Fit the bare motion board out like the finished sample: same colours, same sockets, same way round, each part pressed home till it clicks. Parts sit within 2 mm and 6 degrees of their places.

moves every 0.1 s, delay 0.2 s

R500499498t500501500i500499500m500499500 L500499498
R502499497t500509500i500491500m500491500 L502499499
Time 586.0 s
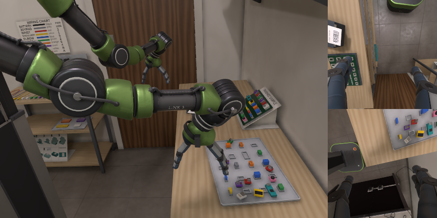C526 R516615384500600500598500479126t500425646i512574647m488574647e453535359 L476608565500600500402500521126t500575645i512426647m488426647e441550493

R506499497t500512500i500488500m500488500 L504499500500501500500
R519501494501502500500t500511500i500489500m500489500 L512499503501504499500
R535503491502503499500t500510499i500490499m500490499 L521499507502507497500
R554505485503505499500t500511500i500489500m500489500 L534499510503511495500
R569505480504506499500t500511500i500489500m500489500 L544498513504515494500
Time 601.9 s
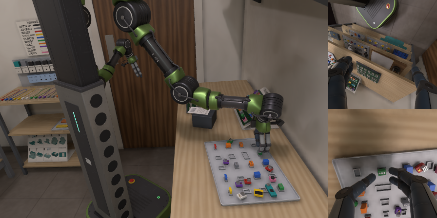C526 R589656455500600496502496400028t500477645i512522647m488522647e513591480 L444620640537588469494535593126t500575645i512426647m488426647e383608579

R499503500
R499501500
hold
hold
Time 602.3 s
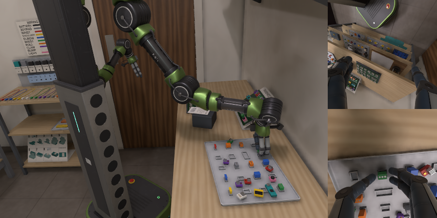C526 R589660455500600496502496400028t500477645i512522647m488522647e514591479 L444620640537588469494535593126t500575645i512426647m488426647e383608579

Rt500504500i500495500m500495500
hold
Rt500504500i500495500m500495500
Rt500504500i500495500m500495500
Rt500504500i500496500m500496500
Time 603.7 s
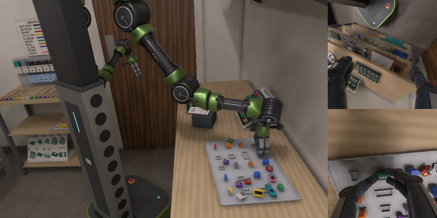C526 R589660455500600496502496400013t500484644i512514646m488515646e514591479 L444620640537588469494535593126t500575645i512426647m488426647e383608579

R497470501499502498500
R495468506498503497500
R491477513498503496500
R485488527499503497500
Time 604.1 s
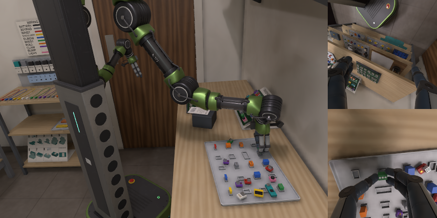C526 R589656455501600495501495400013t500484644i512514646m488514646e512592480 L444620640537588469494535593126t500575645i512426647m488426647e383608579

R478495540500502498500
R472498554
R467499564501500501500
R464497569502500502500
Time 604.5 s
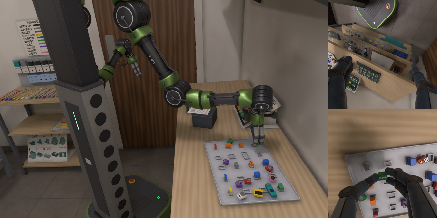C526 R585650463505600493497493400013t500484644i512514646m488514646e504598486 L444620640537588469494535593126t500575645i512426647m488426647e383608579

R462493571
R462483571502500502500
R462472572501500502500
R463464571
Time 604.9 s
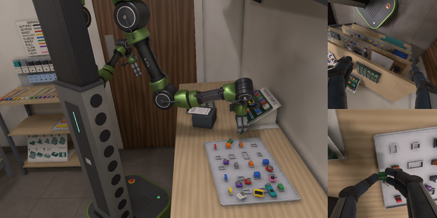C526 R574649487504600494497494400013t500484644i512514646m488514646e490605497 L444620640537588469494535593126t500575645i512426647m488426647e383608579

R463462572501501502500
R462468571
R462476572
R463486572501501501500
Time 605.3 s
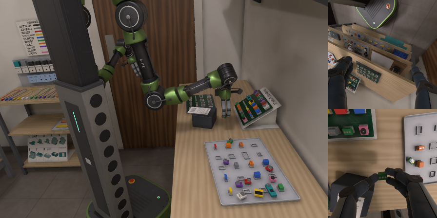C526 R562639512502600494497494400013t500484644i512514646m488514646e478607504 L444620640537588469494535593126t500575645i512426647m488426647e383608579

R463493572500501501500
R463498572
R464501572501501501500
R464507572
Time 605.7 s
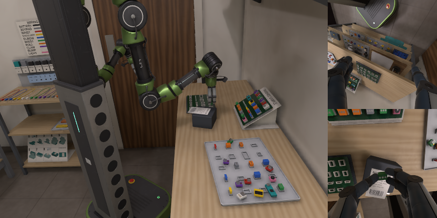C526 R549632537501600494495494400013t500484644i512514646m488514646e470608506 L444620640537588469494535593126t500575645i512426647m488426647e383608579

R464514571501502500500
R465525568
R468534563
R474538551501501500500
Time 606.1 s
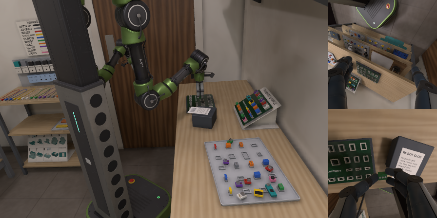C526 R537634563500600493494493400013t500484644i512514646m488514646e468608506 L444620640537588469494535593126t500575645i512426647m488426647e383608579

R481537538
R489529522
R495521511
hold
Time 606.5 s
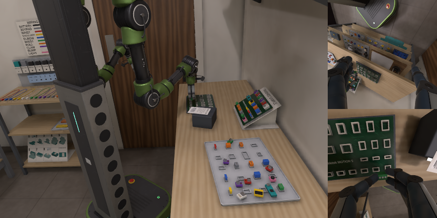C526 R527646582500600493493493401013t500484644i512514646m488514646e468608507 L444621640537588469494535593126t500575645i512426647m488426647e383608579

R499505501
hold
hold
hold
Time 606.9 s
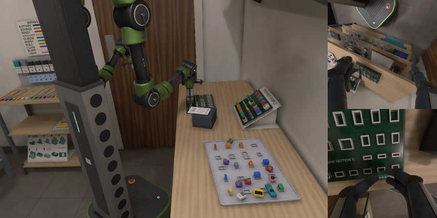C526 R526652585500600494493494400013t500484644i512514646m488514646e468608507 L444620640537588469494535593126t500575645i512426647m488426647e383608578

R500499499
hold
R501499499
hold
R501499499
hold
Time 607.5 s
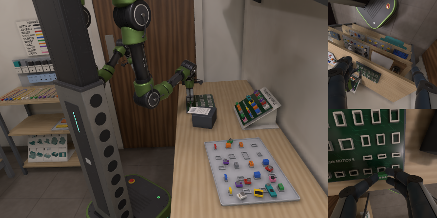C526 R526652585500600494493494400013t500484644i512514646m488514646e468608507 L444620640537588469494535593126t500575645i512426647m488426647e383608578

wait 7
R499500499
hold
hold
R500504500501500503500
R500507500502500505500
R501509500502500505500
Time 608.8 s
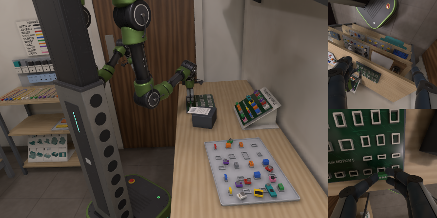C526 R527652585500600494493494400013t500484644i512514646m488514646e468608507 L444620640537588469494535593126t500575645i512426647m488426647e383608578

R500508500
R500508500
R499507500
R499508499
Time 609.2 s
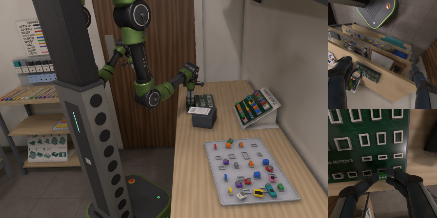C526 R527655585495600496493495400013t500484644i512514646m488514646e469608508 L444621640537588469494535593126t500575645i512426647m488426647e383608578

R499508499
R499509499
R499509499
hold
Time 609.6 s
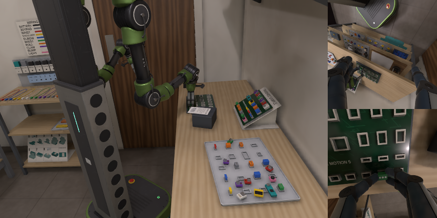C526 R527657585495600496493495400013t500484644i512514646m488514646e469608508 L444620640537588469494535593126t500575645i512426647m488426647e383608578

hold
R500504499
R499501499
R499500499
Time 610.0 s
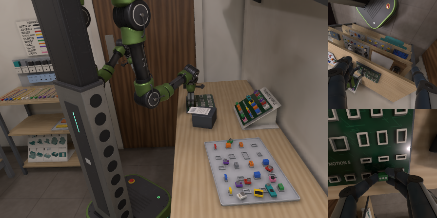C526 R527658585495600496493496400012t500485644i512515646m488514646e469608508 L444620640537588469494535593126t500575645i512426647m488426647e383608579

hold
hold
hold
Rt500504499i500496499m500496499
R499500499t500501500i500499500m500500501
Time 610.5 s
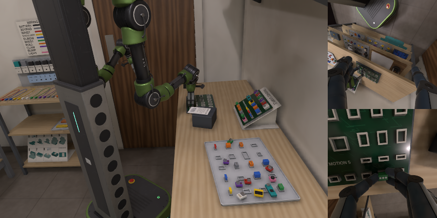C526 R527658585495600496493496400013t500485644i512515646m488515646e469608508 L444620640537588469494535593126t500575645i512426647m488426647e383608579

R499499499t500499500i500502500m500502500
R499497499t500497500i500503500m500503500
R499489499t500497500i500503500
R500481498m500502500
R502475494500501500500
R505473487500502500500t500499500i500502500m500502500
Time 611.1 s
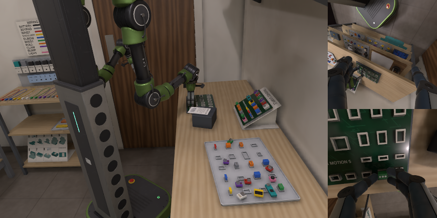C526 R527656585495600496493495400019t500482644i512518646m488518646e469608508 L444621640537588469494535593126t500575645i512426647m488426647e383608579

R510468474500504500500t500498501i500502500m500502500
R516464461500507500500t500498501i500502500m500502500
R522464446499509500500t500498501
R526468436499511500500
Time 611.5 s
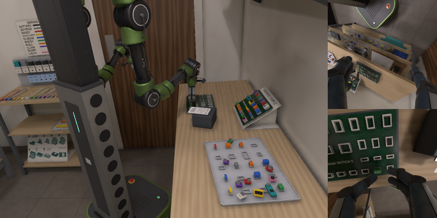C526 R529646580495600496490496401022t500480645i512520646m488520646e468608507 L444620640537588469494536593126t500575645i512426647m488426647e383608578

R528477430499511499500t500499500
R529486428499512499500t500499500
R529494427499512499500
R530497428499512499500
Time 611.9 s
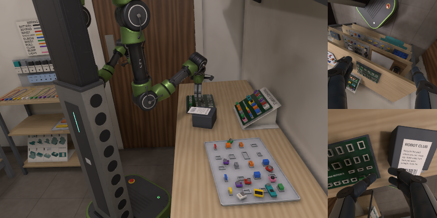C526 R538636558495600497477496403025t500479646i512521646m488520646e465608505 L444620640537588469494536593126t500575645i512426647m488426647e383608578

R530500427499512499500
R530502427498512499500
R530507427498513500500
R530513427498513500500
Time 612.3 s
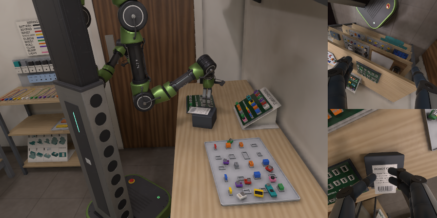C526 R548635533495600498463496407025t500478646i512521646m488520646e464608504 L444620640537588469494536593126t500575645i512426647m488426647e383608579

R530523427499512499500
R530531427499512499500
R530535427499512499500
R530531427498512499500
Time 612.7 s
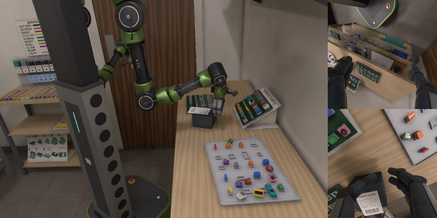C526 R558640508495600498450496414025t500478646i512521646m488520646e469608504 L444620640537588469494535593126t500575645i512426647m488426647e383608579

R530521427498512499500
R530511427498512499500
R530504427498513499500
R530501427499513499500
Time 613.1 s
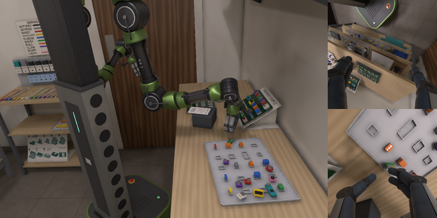C526 R568650483495600498438495422025t500478646i512521646m488520646e478607500 L444620640537588469494535593126t500575645i512426647m488426647e383608579

R530500427499512499500
R529499428499512499500
R528499430498512499500
R527499434498511499500
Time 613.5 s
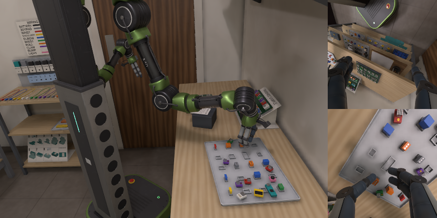C526 R578651457495600498427495432025t500478646i512521646m488520646e492603490 L444620640537588469494535593126t500575645i512426647m488426647e383608579

R522499444498510499500
R517500455499508499500
R510503471
R506506484
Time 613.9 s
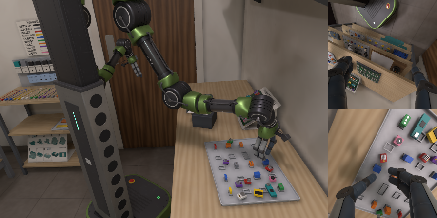C526 R587651435495600498418495442025t500478646i512521646m488520646e504595477 L445620640537588469494535593126t500575645i512426647m488426647e383608579

R502506494499501499500
hold
hold
hold
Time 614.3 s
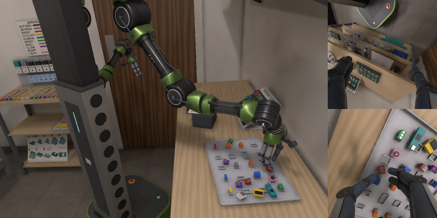C526 R590653429496600498417495445025t500478646i512521646m488520646e508591472 L444620640537588469494535593126t500575645i512426647m488426647e383608579

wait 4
R498499501
hold
hold
R499498500
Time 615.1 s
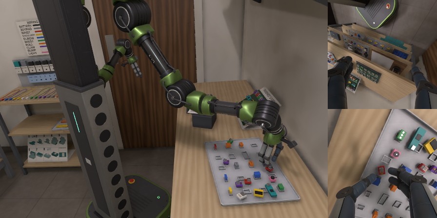C526 R590653429496600497416495445025t500478646i512521646m488520646e508592473 L444620640537588469494535593126t500575645i512426647m488426647e383608579

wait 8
R499507499500498500500
R499514499500497500500
R498519499500497500500
R498518500500498500500
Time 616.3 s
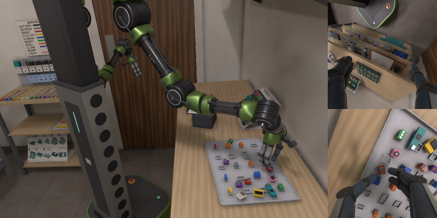C526 R590653429496600497417495445025t500478646i512521646m488520646e508592473 L444620640537588469494535593126t500575645i512426647m488426647e383608579

R499513500
R499508500
R499503500
hold
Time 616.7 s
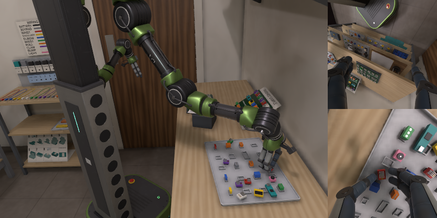C526 R589660429495600497418495442025t500478646i512521646m488520646e509591472 L444620640537588469494535593126t500575645i512426647m488426647e383608579

hold
Rt500504500i500496500m500496500
Rt500505500i500490500
Rt500505500i500495500m500495500
Rt500505500i500495500m500495500
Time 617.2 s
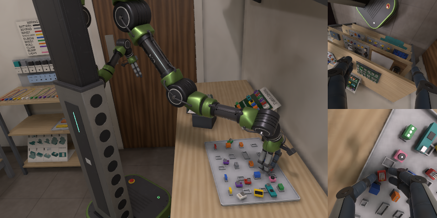C526 R589661429496600497418495442025t500479646i512520646m488520646e509591472 L444620640537588469494535593126t500575645i512426647m488426647e383608579

Rt500501500i500499500m500495500
Rt500502499i500498499m500499499
Rt500507497i500494498m500496498
Rt500512495i500491497m500493497
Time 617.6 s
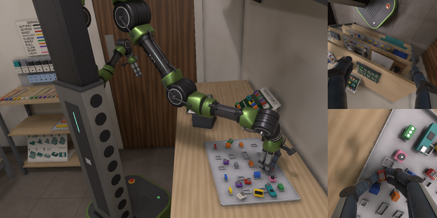C526 R590661429496600497418495442016t500483646i512515647m488516647e509591472 L444620640537588469494535593126t500575645i512426647m488426647e383608579

Rt500513495i500490497m500491497
R499499500i500490496
hold
Rm500491497
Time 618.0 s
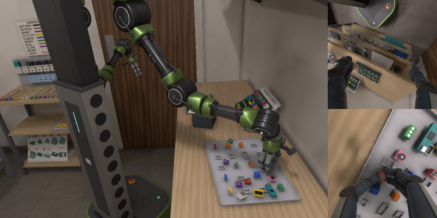C526 R590661429496600497418495442013t500484645i512514647m488516646e509591472 L444620640537588469494535593126t500575645i512426647m488426647e383608579

R499496500
R499482500
R498468501
R497467506500499500500
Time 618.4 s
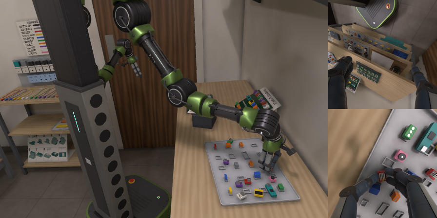C526 R590661429496600497418495442013t500484645i512514646m488515646e509591472 L444620640537588469494535593126t500575645i512426647m488426647e383608579

R495476514500498500500
R492488530500495501500
R489495544500493500500
R485499560500490500500
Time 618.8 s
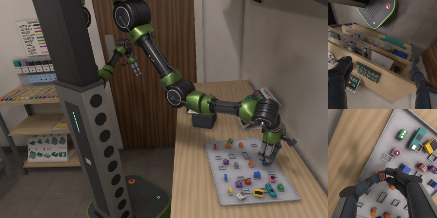C526 R589651431496600497419495442013t500484645i512514646m488515646e507592474 L444620640537588469494535593126t500575645i512426647m488426647e383608579

R483499570500488500500
R481499577501487501500
R481499579501487501500
R481498579501487500500
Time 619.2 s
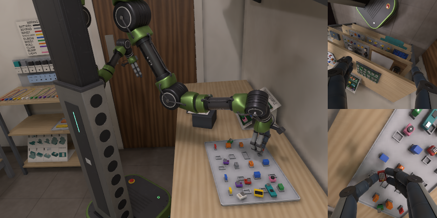C526 R585650450496600496426494433013t500484645i512514646m488515646e500599484 L444620640537588469494535593126t500575645i512426647m488426647e383608579

R481496579500487500500
R481489579500487500500
R480482579501487500500
R480481579501487500500
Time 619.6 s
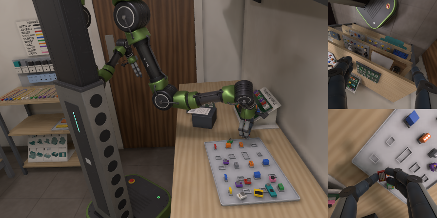C526 R580650477497600495437494422013t500484645i512514646m488515646e490604496 L444620640537588469494535593126t500575645i512426647m488426647e383608579

R480484579501487501500
R481490579501487501500
R482491579501487500500
R482485579501487500500
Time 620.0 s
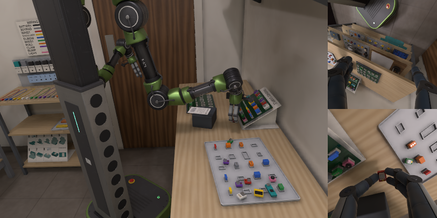C526 R574644505497600494450494413013t500484645i512514646m488515646e483607503 L444620640537588469494535593126t500575645i512426647m488426647e383608579

R482477579501487500500
R481480579501487500500
R481490579501487500500
R482509579501487500500
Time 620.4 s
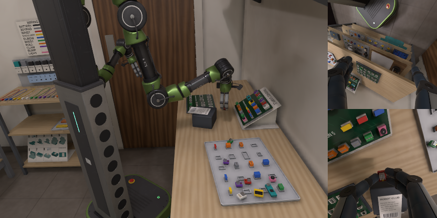C526 R568639533498600493465493407013t500484645i512514646m488515646e481607507 L444620640537588469494535593126t500575645i512426647m488426647e383608579

R483523578501487500500
R483532573501488501500
R485531565501489500500
R489526550501492500500
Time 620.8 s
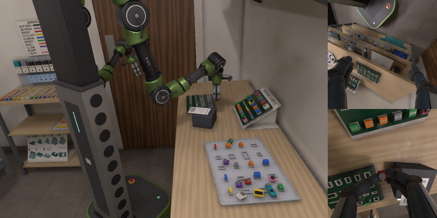C526 R562640561499600493480493402013t500484645i512514646m488515646e483606513 L444620640537588469494535593126t500575645i512426647m488426647e383608578

R492520535501494500500
R496517520
R498515509
R499510502
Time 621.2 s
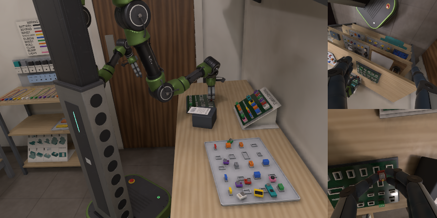C526 R558650580499600493491493401013t500484645i512514646m488515646e486605518 L444621640537588469494535593126t500575645i512426647m488426647e383608578

hold
hold
hold
hold
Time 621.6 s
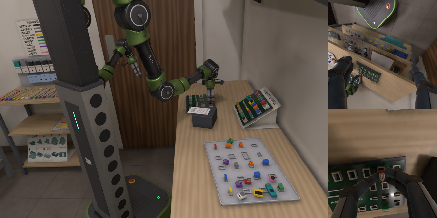C526 R557654582499600493492493401013t500484645i512514646m488515646e486605519 L444620640537588469494535593126t500575645i512426647m488426647e383608578

hold
R500500499
hold
hold
R500499500
Rt500510496m500490496
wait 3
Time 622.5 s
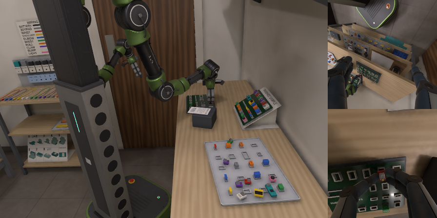C526 R558654582499600494492494401013t500484645i512514646m488515646e486605519 L444620640537588469494535593126t500575645i512426647m488426647e383608578

hold
hold
R500502499499502500500
R500504499498504500500
R500506500498504500500
